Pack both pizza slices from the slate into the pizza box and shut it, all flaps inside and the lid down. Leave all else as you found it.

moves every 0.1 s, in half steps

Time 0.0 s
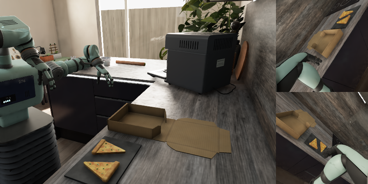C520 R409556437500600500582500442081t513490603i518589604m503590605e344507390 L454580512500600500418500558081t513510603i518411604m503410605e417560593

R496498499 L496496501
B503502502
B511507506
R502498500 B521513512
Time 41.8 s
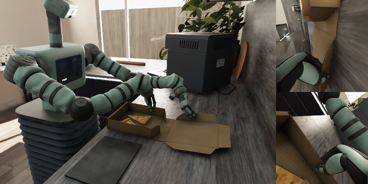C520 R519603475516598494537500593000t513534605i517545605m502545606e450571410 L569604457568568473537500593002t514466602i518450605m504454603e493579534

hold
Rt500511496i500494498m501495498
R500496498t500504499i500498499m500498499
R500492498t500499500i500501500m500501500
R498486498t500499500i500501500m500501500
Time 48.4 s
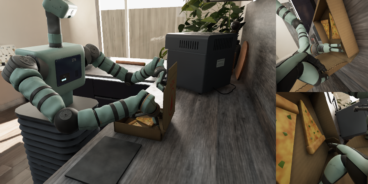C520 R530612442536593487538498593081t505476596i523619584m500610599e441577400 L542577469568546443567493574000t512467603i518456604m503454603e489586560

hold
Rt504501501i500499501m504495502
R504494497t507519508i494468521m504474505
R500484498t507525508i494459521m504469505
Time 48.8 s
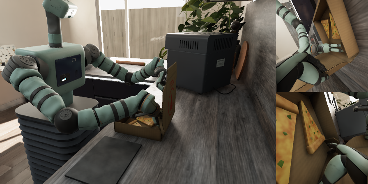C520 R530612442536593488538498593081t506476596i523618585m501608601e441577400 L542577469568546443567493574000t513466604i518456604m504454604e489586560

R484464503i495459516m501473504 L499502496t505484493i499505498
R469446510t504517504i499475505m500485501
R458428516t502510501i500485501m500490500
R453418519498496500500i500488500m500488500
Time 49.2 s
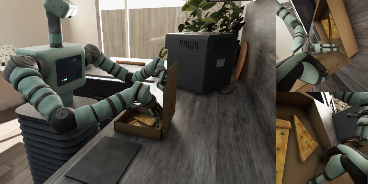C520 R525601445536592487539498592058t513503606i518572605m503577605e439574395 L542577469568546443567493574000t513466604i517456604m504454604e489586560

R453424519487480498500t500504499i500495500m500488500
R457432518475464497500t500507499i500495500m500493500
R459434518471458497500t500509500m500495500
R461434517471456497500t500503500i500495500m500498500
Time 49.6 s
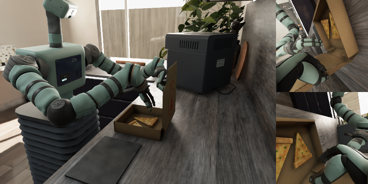C520 R515585449542589482517512598042t513511604i518564605m503566605e441564390 L542577469568546443567493574000t513466604i517455604m504454604e489586560

R466436514469456498500t500515498i500487498m500492499 Lt506484493i500504498
R474436511469458498500t500503500i500500499m500498500
R485434507471458497500t500509499i500497499m500497499
R494434503471458497500t500497501i500507501m500502501
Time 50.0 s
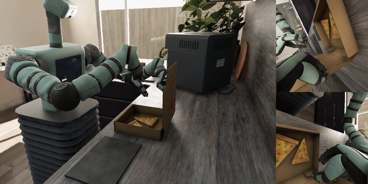C520 R510573451550583477490532594029t513518604i518558604m503561605e446550391 L542577469568546443567493574000t513466604i517455604m504454604e489586560

R506436497469458498500i500504501
R515438493469458496500
R524436489471458495500m500501500 Lt507483492
R532436486471458495500
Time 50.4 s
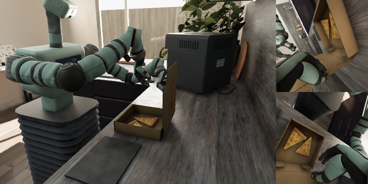C520 R513559450560576477463553576034t513516605i518563605m503563606e451536397 L542577469568546443567493574000t513466604i517455604m504454604e489586560

R534436484471458495500
R536438483469458496500
R534440484471460495500
R530444486473464495500
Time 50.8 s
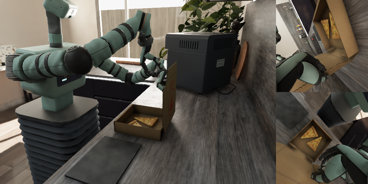C520 R523544447570569483442570542034t513516605i518563605m503563605e455525407 L542577469568546443567493574000t514466603i517455604m504453604e489586560

R524456489479472496500
R515470491485482497500
R505484493493492497500
hold
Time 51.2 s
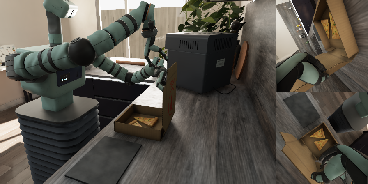C520 R527537446574566486438575525034t513516605i518563605m503563605e456520412 L542577469568546443567493574000t514466603i517455604m504453604e489586560

hold
R498498498
R502498498
R518498488
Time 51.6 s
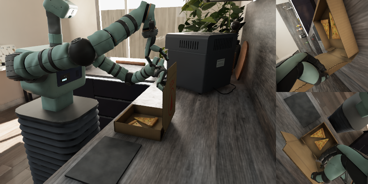C520 R528537445574565486439575525034t513516605i518563605m503563605e456520413 L542577469568546443567493574000t514466603i517455604m504453604e489586560

R537502479
R541518478498500498500 Lt508484492m500505498
R535532481
R522540486
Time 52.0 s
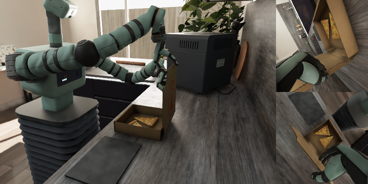C520 R537542441574565485439575524034t513516605i518563605m503563605e458522419 L542577469568546443567493574000t514466603i517455604m504453604e489586560

R507540493
R499524496496500489500
R496508499492500477500
R490502500489500472500
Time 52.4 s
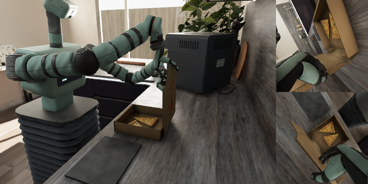C520 R538547441582555483448583520035t513515605i518563605m503563605e458529414 L542577469568546443567493574000t515466603i517455604m504453604e489586560

R488502500486500468500e489538461 L498502498
R490502502486500468500t500501499
R492504501488500468500
R492504501488500470500t499502499
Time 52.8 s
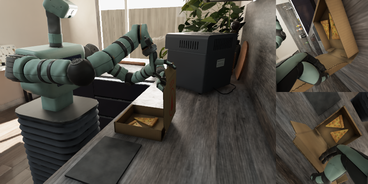C520 R536547441591535479467594513038t513513604i518564605m503563605e455536406 L542578469568546443567493574000t515466603i517455604m504453604e489586560

R492504499489500472500i500498500
R487508496488500470500t499504500
R485512495488500468500
R485514497486502466500t500506500
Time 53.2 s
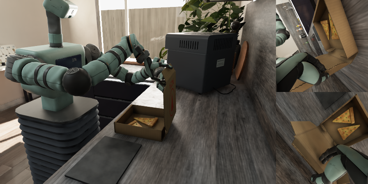C520 R534548442597508477493600503039t511512604i517563605m503563605e452542400 L542578469568546443567493574000t516466603i517454604m504453604e489586560

R486514499486502466500t501507500
R487516498486500466500i501499500
R490520500486500466500t502507500
R492524499486500466500t502508500i500501500
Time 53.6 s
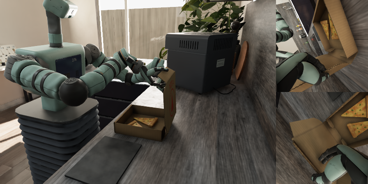C520 R532551442595480477519598493036t511514604i518562605m503563605e450550397 L542578469568546443567493574000t516466603i517454604m504453604e489586560

R493526497486500466500t503508500
R495528497489500472500
R499528496492500477500
R501526496495500485500
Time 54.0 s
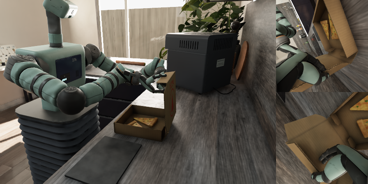C520 R532556442590461479536592486034t513516605i518563605m503563605e447557396 L542578469568546443567493574000t516465603i517454604m504453604e489586560

R503522495497500492500t502505499
R501516494
R501510496
Rt501508498
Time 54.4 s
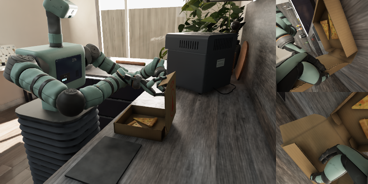C520 R532559442589458480540591485037t514513605i518562605m503563605e447559396 L542578469568546443567493574000t516465603i517454604m504453604e489586560

hold
R497502496t500509498i500502500
hold
hold
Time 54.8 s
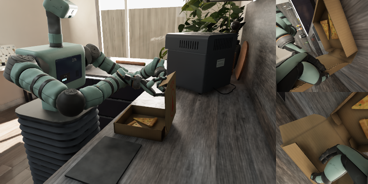C520 R532559442589458480540591485036t513515604i518563605m503563605e447559396 L542578469568546443567493574000t516465603i517454604m504453604e489586560

Rt500509499
hold
R488498502 Lt505484492m500506497
R469492508
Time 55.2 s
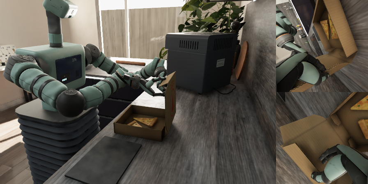C520 R530559443589458480539591485033t513518604i518564605m503563605e447559396 L542578469568546443567493574000t516465603i517454604m504453604e489586560

R454488513507500503500i500499500
R443490511520496509500
R442496507531492515500t499498500
R447502500540490519500t499494501
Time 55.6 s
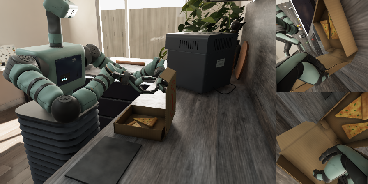C520 R520558445592467479534594499028t513522603i518563605m503563605e443563393 L542578469568546443567493574000t516465603i517454604m504453604e489586560

R455506490546490520500t499493501
R464508482547490522500
R473512473547488522500
R481514465546488520500
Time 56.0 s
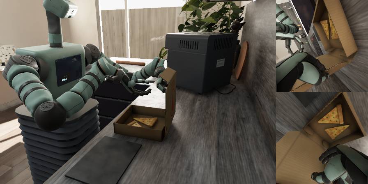C520 R512562440598493480514591539034t512516604i518563605m503563605e434565384 L542578469568546443567493574000t516465603i517454604m504453604e489586560

R488516457546488520500
R492516455546488520500e440508460
R493516452544488520500e441508466
R493518452544488520500e444504472
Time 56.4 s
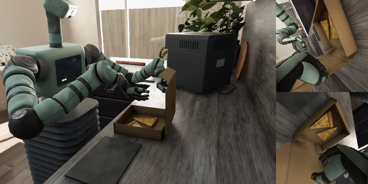C520 R510567430598515491495572569035t512516604i518563605m503563605e421566375 L542578469568546443567493574000t516465603i517454604m504453604e489586560

R493518452546488520500e449504477
R493518452546488520500e458508483
R494518454546488520500e468514492
R494518454546488520500e477518498
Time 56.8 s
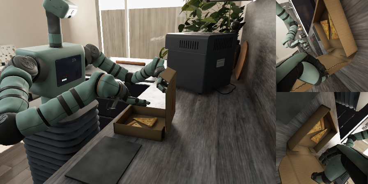C520 R509572420595531508479541589035t512516604i518563605m503563605e411567370 L542578469568546443567493574000t516465603i517454604m504453604e489586560

R496518454546488520500e489522506
R498518458546488520500
R508514458540488517500
R525512459531490513500
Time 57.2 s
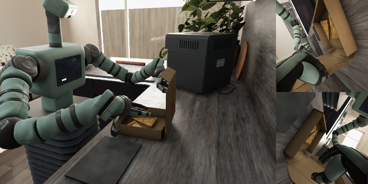C520 R511576410588539528467507594035t512516604i518563605m503563605e410572372 L542578468568546443567493574000t516465603i517454604m504453604e489586560

R535506467518496509500 Lt504484493i500504499
R534502477507500505500
R524498489
hold
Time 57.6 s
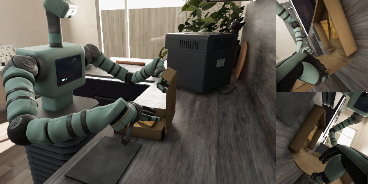C520 R518577406586540532465500594035t512516604i518563605m503563605e418571376 L542578468568546443567493574000t515465603i518454604m504453604e489586560

hold
R502496498
R519498494498496498500
R538498495498492498500
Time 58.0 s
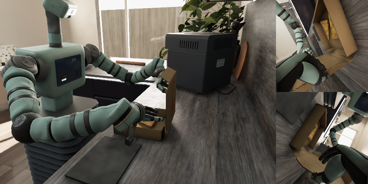C520 R521578405586539533463501593035t512516604i518563605m503563605e421570377 L542578468568546443567493574000t515465603i518454604m504453604e489586560

R545496512500492500500
R542496529500496500500
R529496537
R517496538
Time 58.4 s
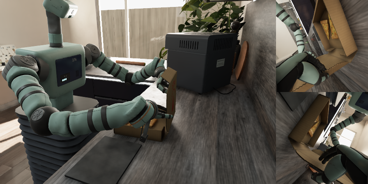C520 R529577410585539536461501592035t512516604i518563605m503563605e431568383 L542578468568546443567493574000t515465603i518454604m504453604e489586560

R507496525500512500500
R500498510500524500500
R492498503500530500500e463514478
R491496506500534498500e461510475
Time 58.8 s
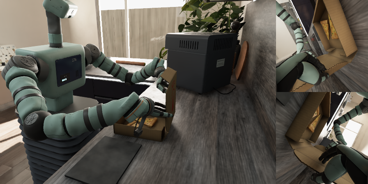C520 R529577413590540519478502598037t512514604i518563605m504564605e427571381 L542578468568546443567493574000t515465603i518454604m504453604e489586560

R491498508500536498500t501501500
R492498510500536500500t501502500
R492496510500532500500t501504500m500497500
R494496509500526498500 Lt506483492i499505498
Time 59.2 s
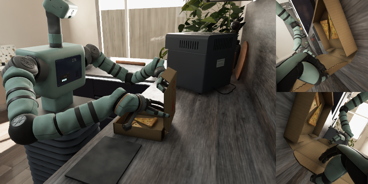C520 R528577414592539496503502600040t512511605i518563605m504565605e419571376 L542578468568546443567493574000t515465603i518454604m504453604e489586560

R495496507502516498500t502507500
hold
Rt502509499m499496499
hold
R500498502500504502500t503510499 L498498500500498500500
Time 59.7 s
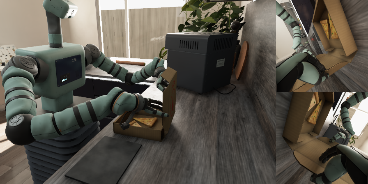C520 R527577414592538493507501600039t512512605i518563605m504565605e418570375 L542578468568546443567493574000t515465603i517454604m504454603e489586560

R499496506501510504500m499495500 L496498499498494500500
R498494511501518504500t503510499 L495498495496490501500
R496492513501520504500 L495498495496488503500
R496492513501522504500t503511499m499496500 L493498495496488503500
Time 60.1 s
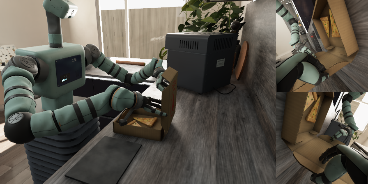C520 R527577416590541484517501598037t513513604i518563605m503562605e418568374 L542578468571546447562495578000t516465603i517454604m504454603e488587560

R496494513501522504500t502511499 L493498493496488503500
R498494513501522504500t502511499 L495498493496488503500
R498492513501522504500t502512499m500499500 L494498491496488503500
R496492513501522504500 L494498491496488503500t504483492i500504499
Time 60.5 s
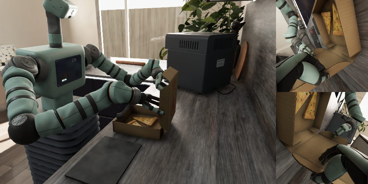C520 R526576417585544470533501594034t514515604i518563605m503560605e419571376 L542578467575546453554497584000t516466603i517455604m504455603e487589559

R497494515501522504500t501511499m500501500 L492498491496488503500
R499494514501520504500m500503500 L492498491496488503500
R500494512501516504500t500510499 L494498489496486501500i500504498
R500496512500512502500 L492498487498482500500
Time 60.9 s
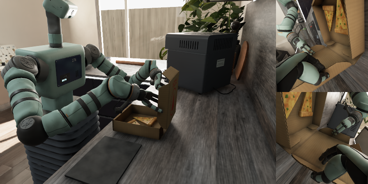C520 R526575419579546460545501589033t514516605i518563605m503561605e422574380 L541578466578546458547500588000t516465603i517454604m504455603e485591556

R502498510500508500500m501501500 L492500487498484500500m500503499
R501498508500506500500 L492500487498488500500
Rt499508499 L493498493500492500500
L495498497
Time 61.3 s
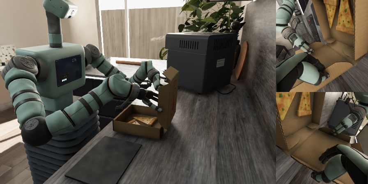C520 R526575420577546456550500587033t514518605i518563605m504563605e424576381 L540578464583546467537500593000t516465603i517454604m504455604e484593553

Rt499507499 Li500505498
Rt499506499
R499498504t499504499i500498500m500497500
R499498504498502502500t499501500i500492500m500492500 L495498495
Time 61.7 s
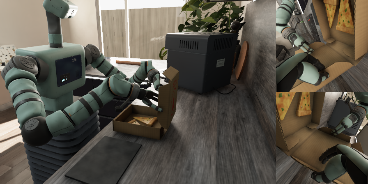C520 R526575420577546456550500587033t513516604i518562605m504562605e424576381 L540578464583546468537500593000t516465603i518454604m504455604e484593553

R499498504498504502500i500495500m500496500 L495498493498496500500
R499498506500508500500t500507499i500499500m500501500 L496500491500494500500
R498498509500510500500t501516497i500498499m500501499 L496500489500492500500
R498498509500510500500t501523495i500493498m500498499 L496500489500492502500
